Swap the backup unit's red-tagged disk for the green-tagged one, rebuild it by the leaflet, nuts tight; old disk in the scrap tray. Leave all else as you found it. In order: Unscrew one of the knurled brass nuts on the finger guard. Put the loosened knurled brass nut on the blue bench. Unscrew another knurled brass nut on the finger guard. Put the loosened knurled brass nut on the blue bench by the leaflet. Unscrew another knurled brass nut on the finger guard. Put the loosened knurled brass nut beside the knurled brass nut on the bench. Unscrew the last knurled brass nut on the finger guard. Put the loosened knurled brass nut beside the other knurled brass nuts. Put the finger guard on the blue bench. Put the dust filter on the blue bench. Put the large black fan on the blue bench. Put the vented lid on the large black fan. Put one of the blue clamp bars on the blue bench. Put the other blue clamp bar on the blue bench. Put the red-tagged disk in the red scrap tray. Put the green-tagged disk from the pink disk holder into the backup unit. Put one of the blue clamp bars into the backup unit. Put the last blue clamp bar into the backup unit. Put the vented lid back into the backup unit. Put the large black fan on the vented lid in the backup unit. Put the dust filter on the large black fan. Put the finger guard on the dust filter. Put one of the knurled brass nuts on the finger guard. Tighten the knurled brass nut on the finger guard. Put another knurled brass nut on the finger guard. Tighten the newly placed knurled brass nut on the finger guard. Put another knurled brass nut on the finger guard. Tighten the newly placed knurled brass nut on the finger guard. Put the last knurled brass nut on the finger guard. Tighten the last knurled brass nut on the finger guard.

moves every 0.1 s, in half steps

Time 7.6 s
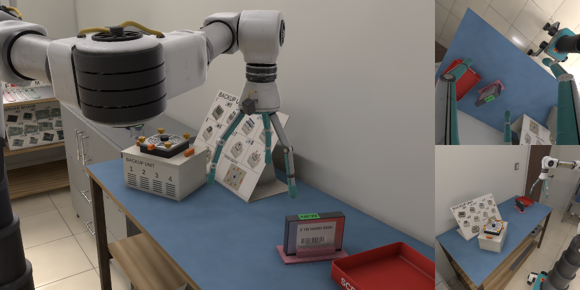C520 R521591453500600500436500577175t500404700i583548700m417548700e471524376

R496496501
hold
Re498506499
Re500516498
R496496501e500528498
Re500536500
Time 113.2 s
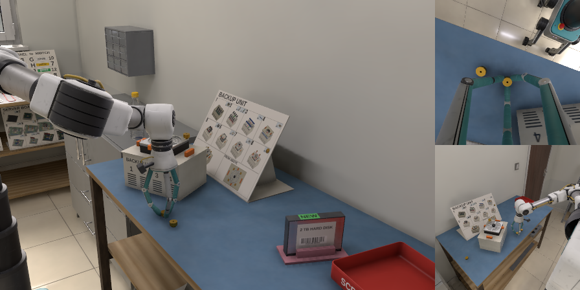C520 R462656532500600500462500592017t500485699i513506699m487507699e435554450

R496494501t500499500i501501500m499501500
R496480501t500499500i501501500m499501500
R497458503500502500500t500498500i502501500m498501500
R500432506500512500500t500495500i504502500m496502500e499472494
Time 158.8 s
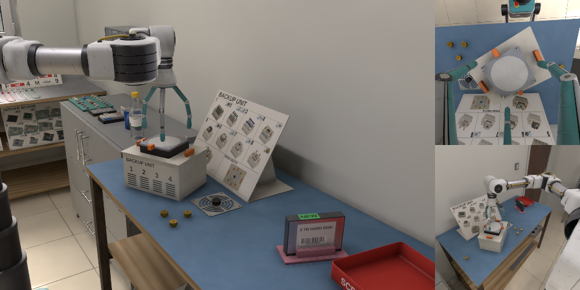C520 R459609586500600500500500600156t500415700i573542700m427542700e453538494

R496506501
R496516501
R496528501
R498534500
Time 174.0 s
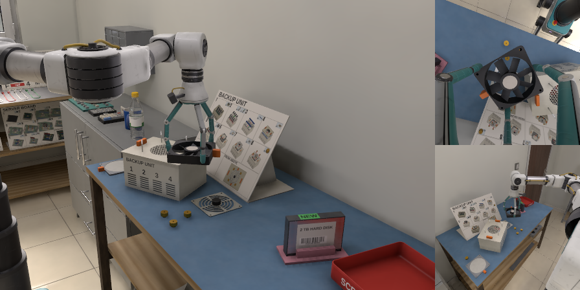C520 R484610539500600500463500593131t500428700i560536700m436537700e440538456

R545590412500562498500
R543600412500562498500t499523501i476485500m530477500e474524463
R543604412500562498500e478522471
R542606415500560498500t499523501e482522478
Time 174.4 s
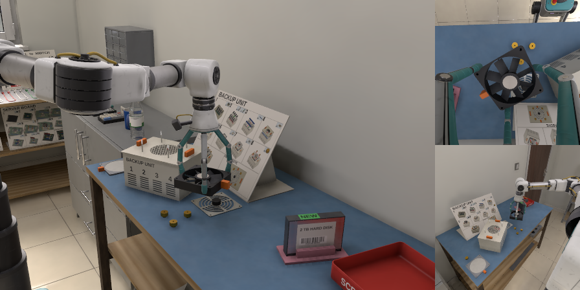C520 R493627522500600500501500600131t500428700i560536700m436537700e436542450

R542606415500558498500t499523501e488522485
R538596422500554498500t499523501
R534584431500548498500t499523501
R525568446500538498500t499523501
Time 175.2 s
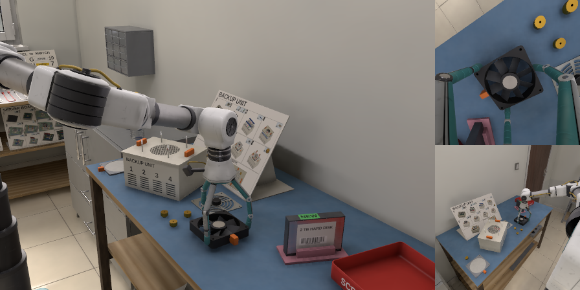C520 R503652504501600500544499590131t500428700i560535700m436537700e434548448

R498514500t498523501
R498508500t498523501
R496504501t498524501
R496500501t498524501i478486500
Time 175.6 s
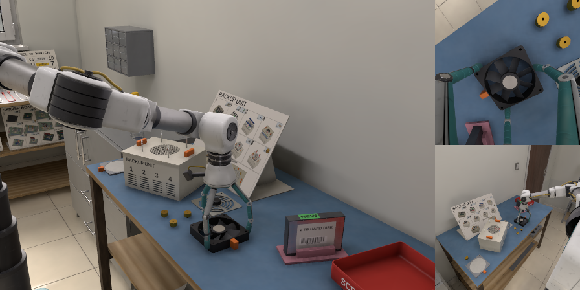C520 R503655504501600500544500590131t500428700i560535700m436537700e435549449

R496498501t498524501
Rt498524501
Rt498524501
Rt498524501
Rt498524501m532477500
Rt499512501i489493501m516488502
Rt500499500i500500501m500499500
Ri501500500m499500500
Rt500499500i501501500m499501500
R496486501t500499500i501501500m499501500
R496470501t500498500i502501500m498501500
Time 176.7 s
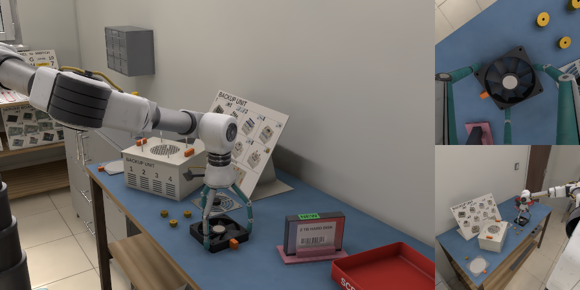C520 R503655504501600500544500590137t500425699i562537701m433539700e435549449

R495448505t500491500i509504500m493504500
R489434513t500487500i514507499m488506500
R480422528502502500500t500490500m492504500
R466414546m498501500
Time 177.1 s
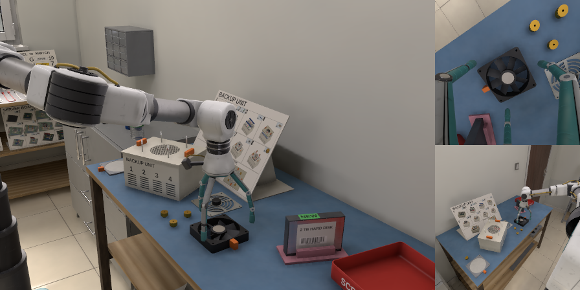C520 R502646506501600500544499590164t500412699i575543700m422545700e434547447

R456404563
R448392578500502500500e505470503
R441386585500502500500e508470508
R439382590
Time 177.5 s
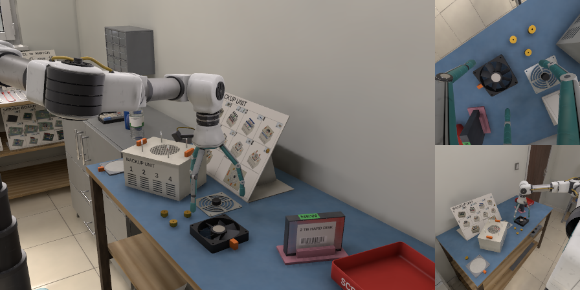C520 R495630517502600501545498589164t500411699i576544700m423544700e434543447

R433388594500502500500
R431398600500502502500
R427416610
R421436619502502501500
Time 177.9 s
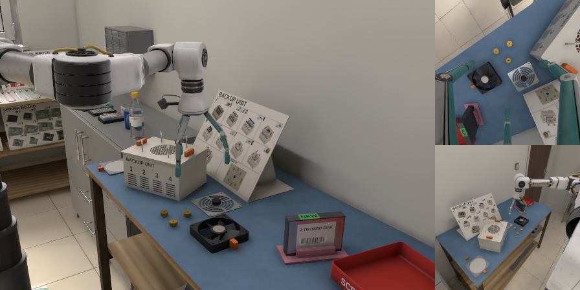C520 R484613533502600501546498589164t500411699i576544700m423544700e437539452

R417458625
R413476628502504500500e540490574
R410488631
R410494633502504500500
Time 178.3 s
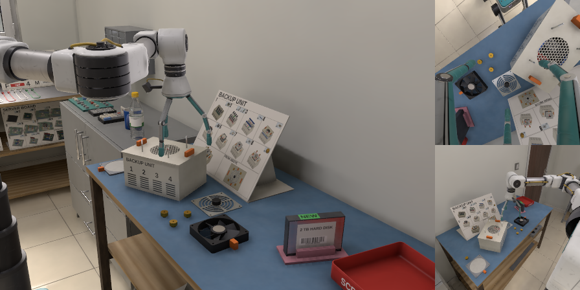C520 R471608553502600502548497588164t500411699i576544700m423544700e444538464

R413498628
R421504618502504501500
R432514598
R447524576
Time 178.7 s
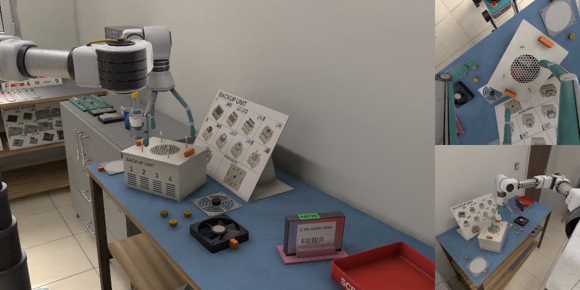C520 R458609573502600502549497587164t500411699i576544700m423544700e450539480

R464532551
R478536528
R489534513
R495526503
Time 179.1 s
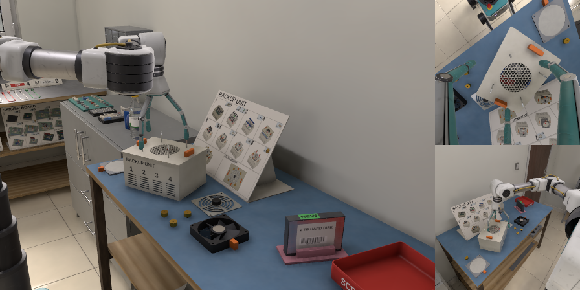C520 R454614580502600503550497587164t500411699i576544700m423544700e451542486

R496516501
hold
hold
hold
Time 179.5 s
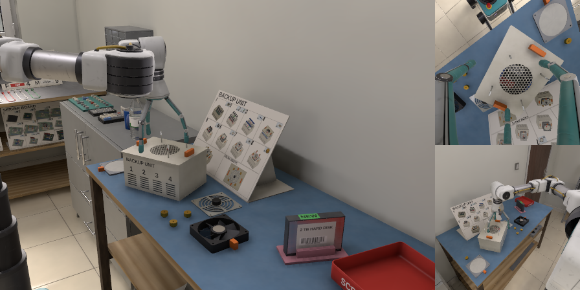C520 R453617580502600503550497587164t500411699i576544700m423544700e451543486

hold
Rt500505500i508505497m491505497
Ri510506497m489506496
Rt500505500i508505497m491505497
Rt500506500i506503498m494504498
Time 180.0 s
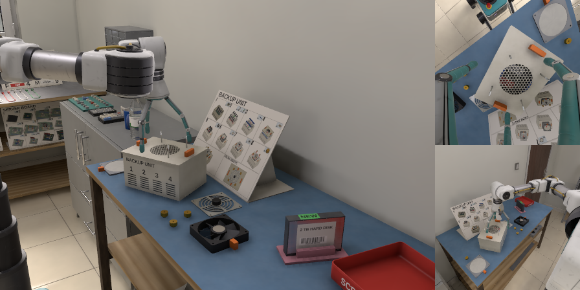C520 R453617580502600503550497587175t500417700i585550697m413550696e451543486

Rt500506500i505503498m495503498
Rt500505500i504502499m495503498
Ri504502499m495502498
Ri503502499m496502499
Ri504502499m497502499
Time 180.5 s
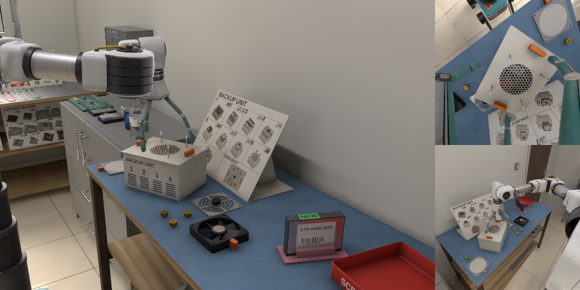C520 R453617580502600503550497587175t500424700i594554694m404555693e451543486

Ri504502499m498502499
Ri504502499
hold
Rm499500500
hold
R499500502
R499508504e500498498
R502516508
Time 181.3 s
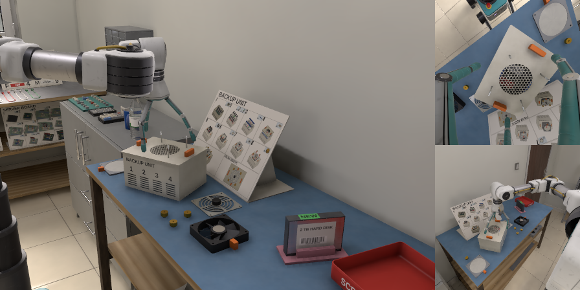C520 R454618580501600503550497587175t500424700i598556693m402556693e451543486

R502524510
R502530508
R500534506
R499534502
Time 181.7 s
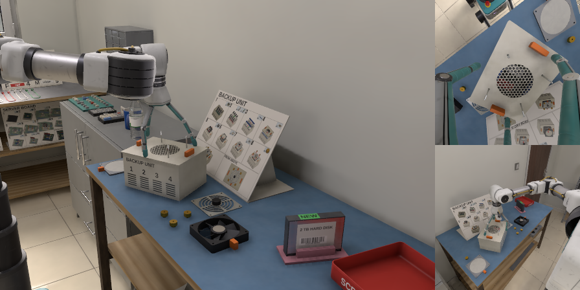C520 R454623581501600503550497587175t500424700i598556693m402556693e451545488

R496530499
R493522496
R492512492
R492504492
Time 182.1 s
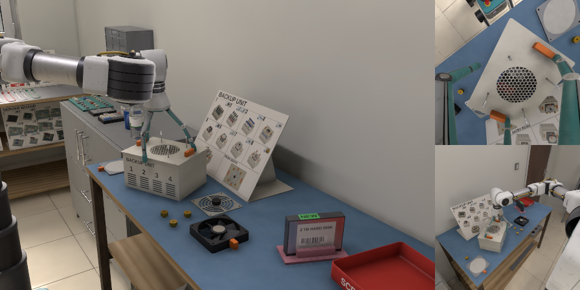C520 R454626580502600503550497587175t500424700i598557693m402557693e451547487

R494500493
Ri499499500
Ri498498500m501498501
Ri498496501m501496501
Ri498495502m501495502
Rt500513500i498494503m501494502
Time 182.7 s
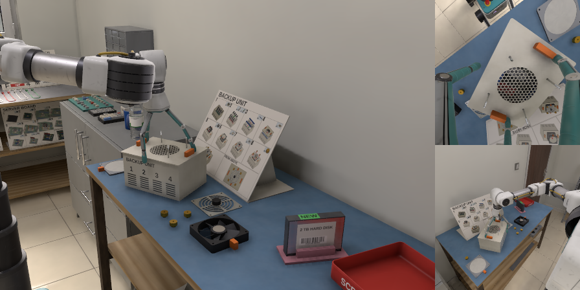C520 R454627580502600503550497587175t500424700i597557692m403557693e451547486

Rt500527502i498494503m501493502
Rt500527501i498494503
Rt500527499i498494503m502493502
Rt500526499i497492504
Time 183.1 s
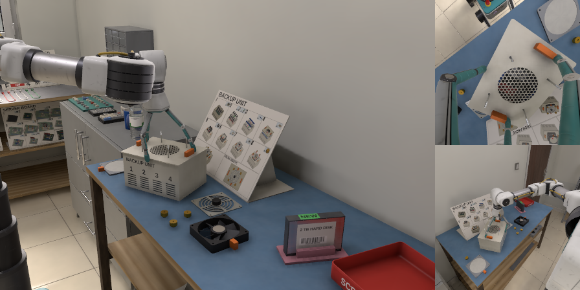C520 R453627580501600503550497587175t500440701i598559692m402558692e451547486

Rt500525499i497490504m503490503
Ri496486504m503487504
Ri497484504m503484505
hold
hold
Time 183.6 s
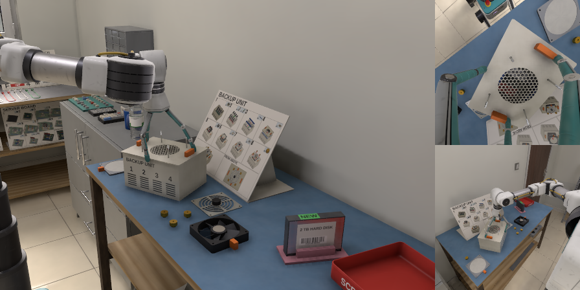C520 R453627580501600503550497587175t500440701i598558692m402558692e451547486

R496494501
R496488501
R496478501
R496468501
R496456501
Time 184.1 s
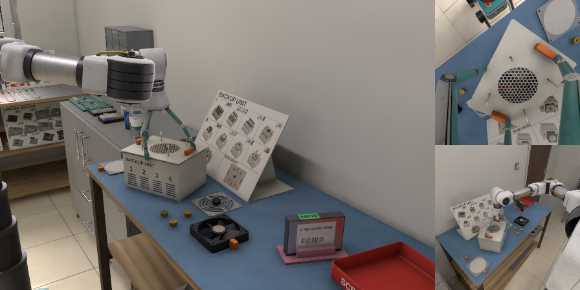C520 R453625580501600503550497587175t500440701i598558692m402558692e451546486

R498444500
R498438500
R496438501
R496448501
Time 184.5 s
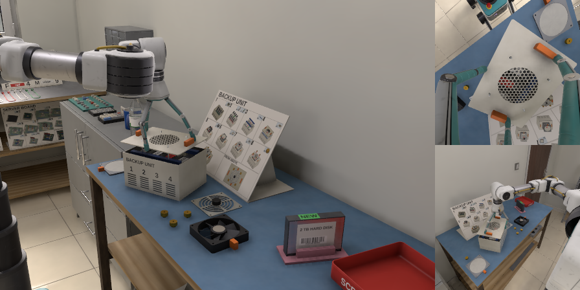C520 R453616580502600503550497587175t500440701i598558692m402558692e451543486

R496458501
R498470500e500482492
R498476500
hold
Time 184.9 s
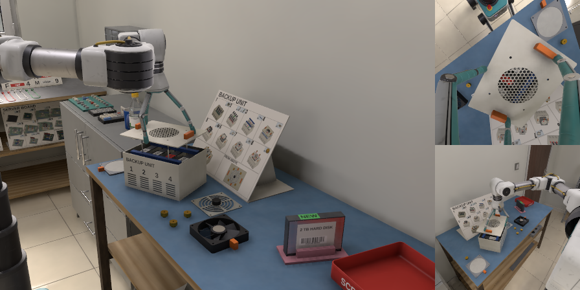C520 R453611580502600503550497587175t500440701i598558692m402558692e451540486

hold
R496494501
hold
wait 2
R505492488502510500500
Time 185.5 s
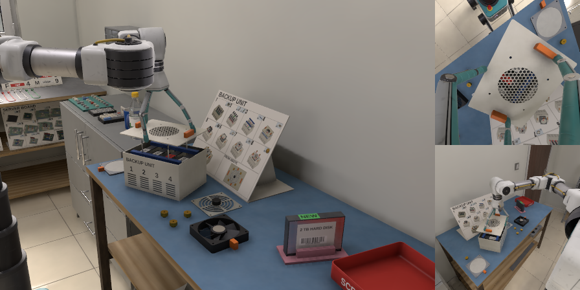C520 R453610580501600503550497587175t500440701i598558692m402558692e451539486

R514488474502522500500
R526484456500538500500
R536484441500550500500
R548484423500564500500
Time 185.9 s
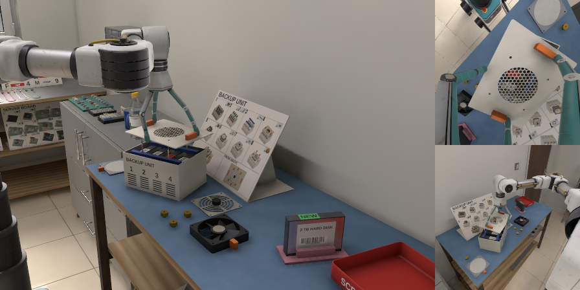C520 R458608573502600503567497574175t500440701i598558692m403558692e450539481

R558486406500578502500
R567490392500590502500e466496408
R573494384500596502500e464494410
R575498383498598500500e462496415
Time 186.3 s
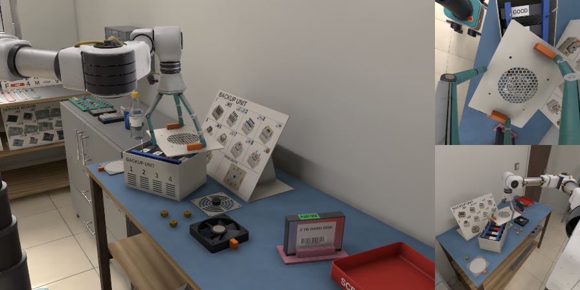C520 R470608555501600502594498533175t500440701i598558692m402558692e445538467

R572504386498594500500e465498427
R567512392498590500500
R564528397500586500500
R561546402500584498500
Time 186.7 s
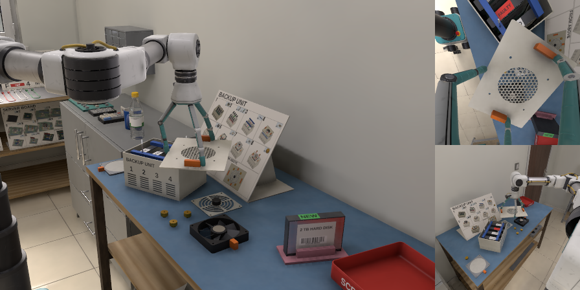C520 R481611537501600501598499482175t500440701i598558692m402558692e440538456

R560564406500580498500
R555582409498576499500
R555594416498570499500
R548604422498564499500
